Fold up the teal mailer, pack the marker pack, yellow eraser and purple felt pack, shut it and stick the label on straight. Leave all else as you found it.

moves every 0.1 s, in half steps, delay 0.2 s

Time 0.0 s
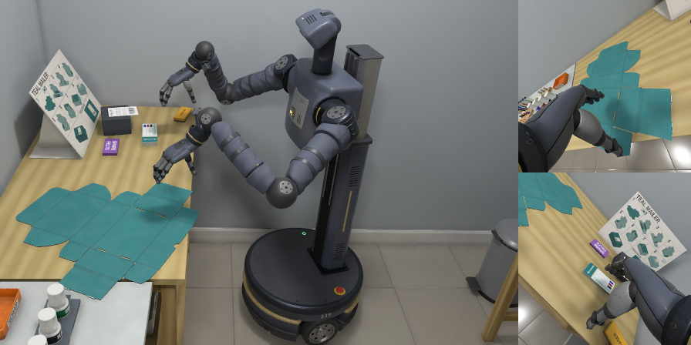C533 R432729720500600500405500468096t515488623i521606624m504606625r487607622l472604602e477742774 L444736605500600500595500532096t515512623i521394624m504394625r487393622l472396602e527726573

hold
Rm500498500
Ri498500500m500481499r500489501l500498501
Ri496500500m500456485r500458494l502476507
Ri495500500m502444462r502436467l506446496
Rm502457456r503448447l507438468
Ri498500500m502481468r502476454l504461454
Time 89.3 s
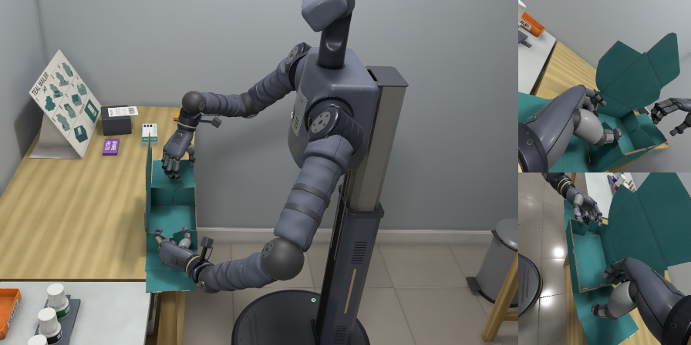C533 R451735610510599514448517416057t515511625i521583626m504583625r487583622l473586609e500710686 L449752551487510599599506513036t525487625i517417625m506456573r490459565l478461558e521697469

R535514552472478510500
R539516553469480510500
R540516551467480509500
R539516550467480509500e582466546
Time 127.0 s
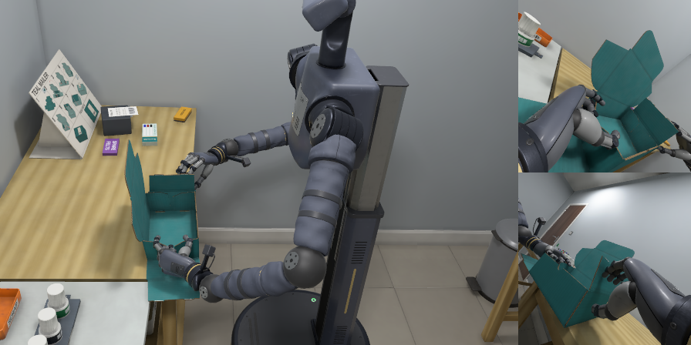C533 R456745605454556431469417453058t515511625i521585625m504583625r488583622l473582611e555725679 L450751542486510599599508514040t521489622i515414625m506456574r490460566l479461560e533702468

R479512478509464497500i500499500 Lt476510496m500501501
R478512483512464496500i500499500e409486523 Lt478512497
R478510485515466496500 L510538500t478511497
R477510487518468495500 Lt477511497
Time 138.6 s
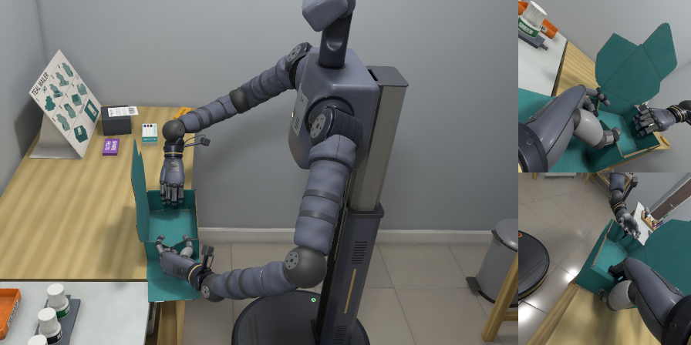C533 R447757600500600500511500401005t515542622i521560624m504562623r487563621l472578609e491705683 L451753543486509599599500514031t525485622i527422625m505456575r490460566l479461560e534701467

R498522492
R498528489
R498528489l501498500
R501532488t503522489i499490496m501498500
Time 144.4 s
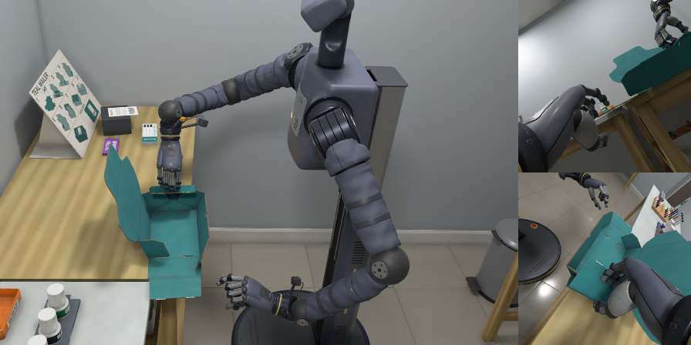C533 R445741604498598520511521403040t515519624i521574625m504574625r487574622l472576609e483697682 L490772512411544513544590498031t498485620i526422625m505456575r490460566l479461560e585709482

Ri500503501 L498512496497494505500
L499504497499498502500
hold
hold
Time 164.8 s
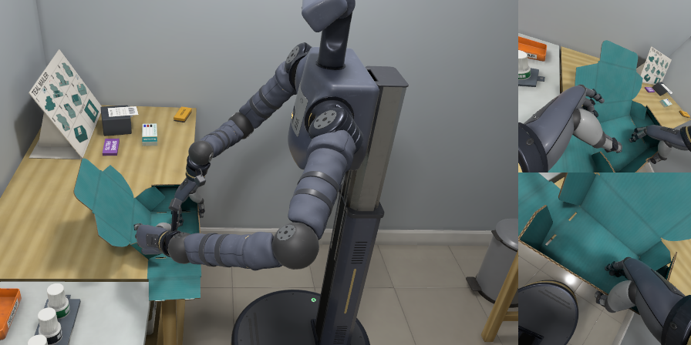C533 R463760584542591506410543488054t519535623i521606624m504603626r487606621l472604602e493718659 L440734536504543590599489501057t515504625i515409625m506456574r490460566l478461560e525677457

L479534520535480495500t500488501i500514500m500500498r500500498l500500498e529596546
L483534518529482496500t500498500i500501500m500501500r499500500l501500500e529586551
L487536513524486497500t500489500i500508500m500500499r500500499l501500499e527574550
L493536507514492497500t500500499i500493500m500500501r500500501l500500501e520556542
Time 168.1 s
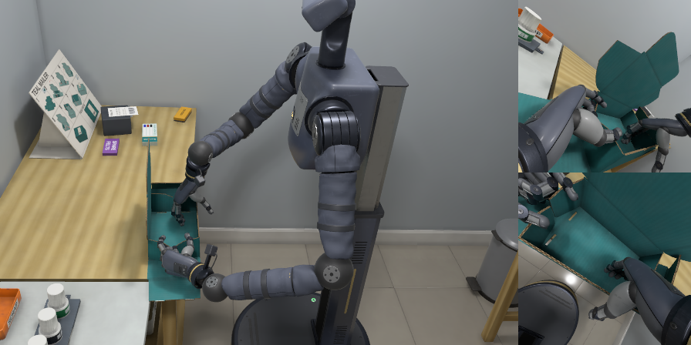C533 R463760584543590505411543488089t516496625i520600625m504599626r487603622l472602604e493718659 L452752544485510598599506514034t526487624i517421626m506456569r490460561l479461555e555723490

R499510502i501507497m500508499 Lt489504500m500500503r500500502l500500502
R501494503501498496500t500499500m500510499 Lm500500503
R502476504501498498500i501506497m500511499 Li498496499m500500503r500500502l500501502
R501454503i500502499e483488503
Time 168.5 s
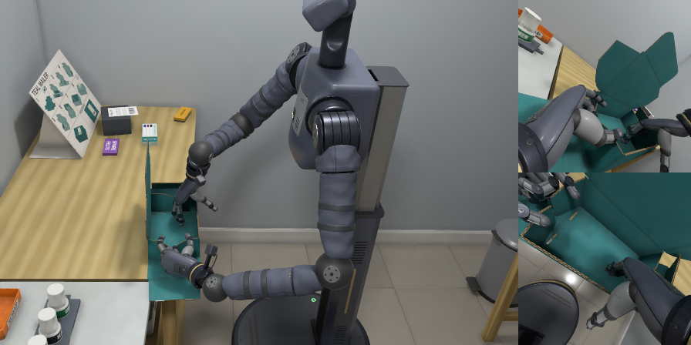C533 R464760584543590506411544488096t515488623i521605624m504601625r487607622l472605602e493718659 L452752544485510598599506514036t526488624i517418626m506456570r490459562l479460556e555724490

R503438502501498503500i500501499m500499500e479484503 Lt489503500r500500502
R502420504499496509500i500501500m500496501e478480504 Lm500500501l500500501
R502412508497490512500
R498430518495480511500
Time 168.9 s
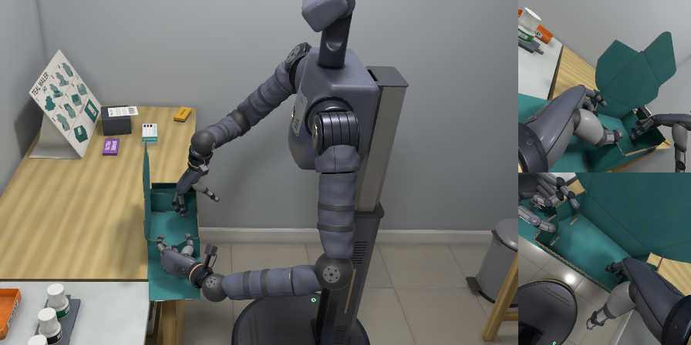C533 R465749585541591506410541486096t515488623i521603625m504610625r487607622l472605602e491716660 L451752544485510598599506514037t526489625i518418626m506456572r490459564l479461558e555724490

R494458527494470508500 Lm500500501
R488476533496464507500
R485484533496464507500
R484488530496464507500
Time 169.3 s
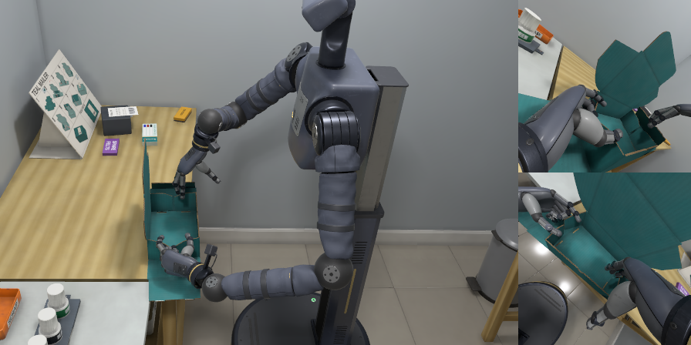C533 R464736589532594509411533470096t515488623i521606624m504607625r487607622l472605602e488711665 L451752544485510598599507514037t526489625i518418626m506457572r490459565l478461558e555724490

R484490530494464506500
R484490530493464507500
R483488529494464508500
R483488529496464507500
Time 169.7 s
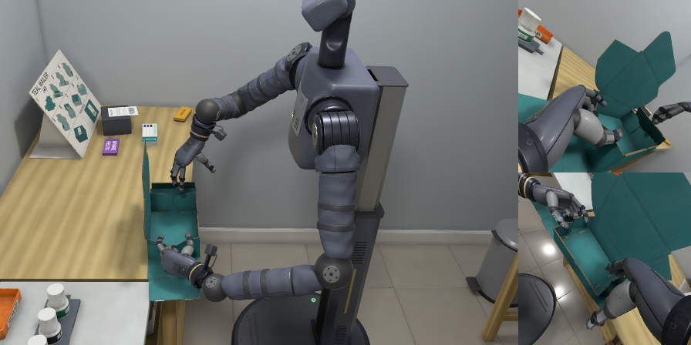C533 R461733596524596513421527445096t515488623i521606624m504607625r487607622l472605602e488707676 L451752544485510598599507514037t526489625i518418626m506457573r490459565l478461558e555724490

R480488530494466506500
R480490530493466507500
R480492530492466509500
R485496533489466509500
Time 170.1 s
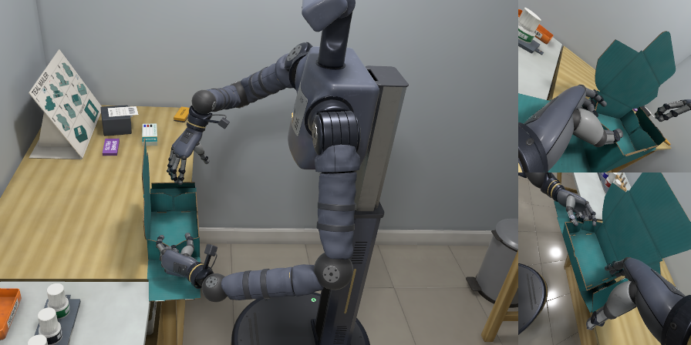C533 R458730603514598513437519425096t515488623i521606624m504607625r487607622l472605602e490702686 L451752544485510598599507514037t526489625i518418626m506457573r490459565l478461558e555724490

R490500539483470510500
R500506543478476512500
R505510547472480513500
R509514547468484512500
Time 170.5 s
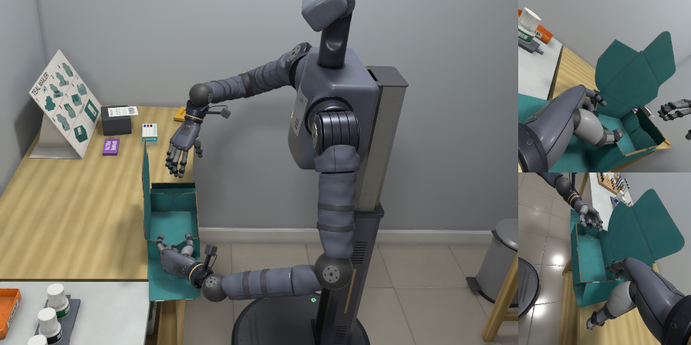C533 R455729610504600505455506411096t515488623i521606624m504607625r487607622l472605602e497696697 L451752544485510598599507514037t526489625i518418626m506457573r490459565l478461558e555724490

R511516548468486512500
R510516546468488512500
R509516544466488511500
R507518543469488510500
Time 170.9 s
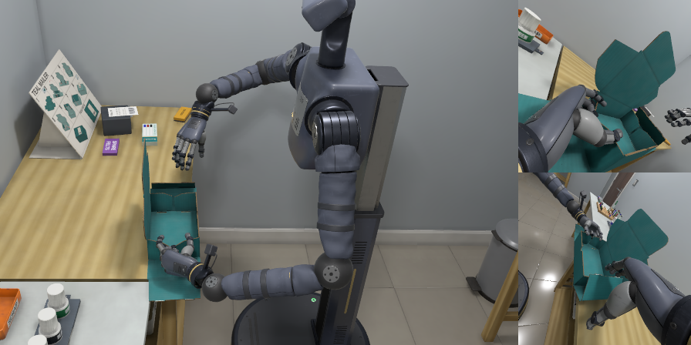C533 R458731620495598482467482407096t515488623i521606624m504607625r487607622l472605602e513689712 L451752544485510598599507514037t526489625i518418626m506457573r490459565l478461558e555724490

R506518541471490511500
R504514529477492509500
R504510519484494506500
R500504507491496503500e510504500
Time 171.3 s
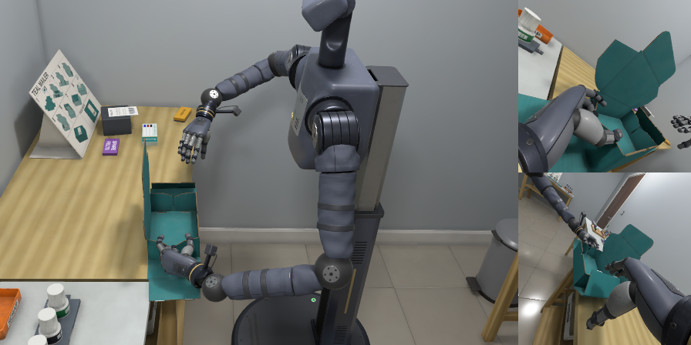C533 R460734628490591460476459412096t515488623i521606624m504607625r487607622l472605602e525683718 L451752544485510598599507514037t526489625i518418626m506457573r490459565l478461558e555724490

hold
R496500499
hold
hold
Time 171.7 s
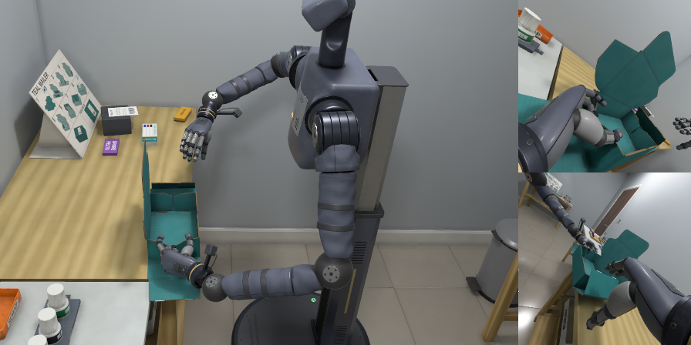C533 R460735630489588455479453414096t515488623i521606624m504607625r487607622l472605602e528683718 L451752544485510598599507514037t526489625i518418626m506457573r490459565l478461558e555723490

hold
hold
hold
R497502498
R495502497
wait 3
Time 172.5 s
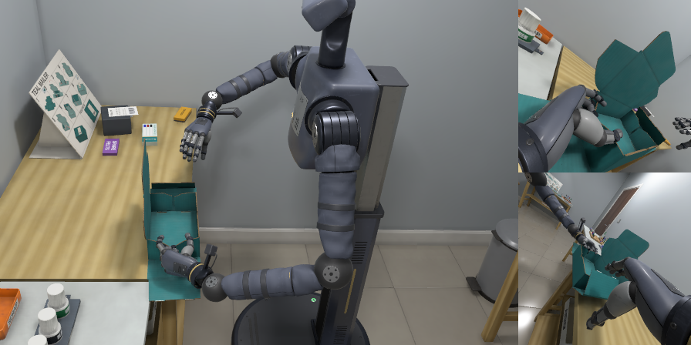C533 R460735630489588455479453414096t515488623i521606624m504607625r487607622l472605602e528684718 L451752544485510598599507514037t526489625i518418626m506457573r490459565l478461558e555723490

R493510496493504503500t500508502i500488502m500491500r500492500l501494503
R492518490487510505500t500512502i500485502m500488500r500488500l501491505
R492526487480518508500t500513501i500486501m500489500
R488530485476522510500t500511500i500491499m500488500r500489500l500494503
R488534485475524512500t500509499i500491499m500488500r500489500l500492503
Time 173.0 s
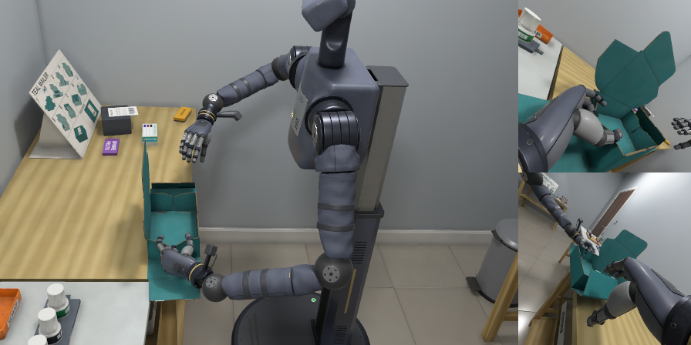C533 R459736629485586451477449417089t515494625i521596626m504599625r487600622l472600605e530687717 L451752544485510598599507514037t526489625i518418626m506457573r490459565l478461558e555723490

R488536485475524512500t500509500i500497500m500490500r500489500l500491502
R490536486475524512500t500504500i500496500m500495500r500496500l500494502
R491536484475526512500m500499500r500497500l500496500
R490538479475526512500t500506500i500494500m500499500e553574415
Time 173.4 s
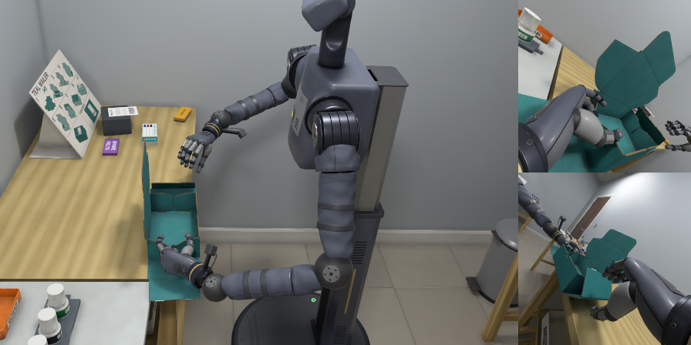C533 R457743626469574440469432433063t515507624i521585625m504585625r487586622l472589609e542702708 L451752544485510598599507514037t526489625i518418626m506457573r490459565l478461558e555723490

R485536473478522512500t500501500i500499500e538566412
R478528458486516507500t500507500i500497500m500497500e514554422
R471514447493508503500t500499500i500502500m500499500e491536446
R477492441504494498500e461508498
